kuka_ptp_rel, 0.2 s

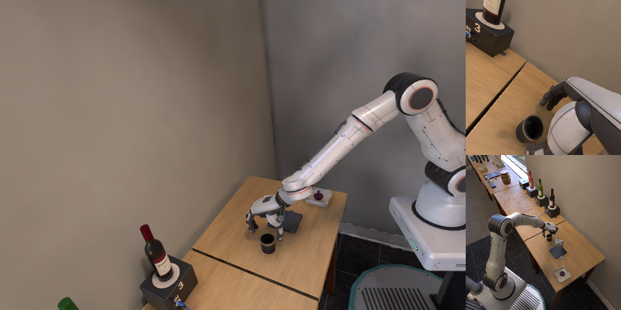R joints -8 27 109 -66 28 79, 694 30 99, 0 -1 -100, 89 -46 0, 92, tips 21 9 177, 34 123 178, 9 123 178, -14 57 94, -31 55 84. Torso joints 555. Base. Camera 617 760 880, 18 -86 -48, -98 -12 -16

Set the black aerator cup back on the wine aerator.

PTP_REL {A1 0.09, A2 1.93, A3 0.08, A4 -3.63, A5 -1.17, A6 4.55}
GRIP(84.2)
SET_thumb({thumb_x 0.0, thumb_y 3.0, thumb_z 0.0})
SET_index({index_x 0.0, index_y -3.1, index_z 0.0})
SET_middle({middle_x 0.0, middle_y -3.8, middle_z 0.0})
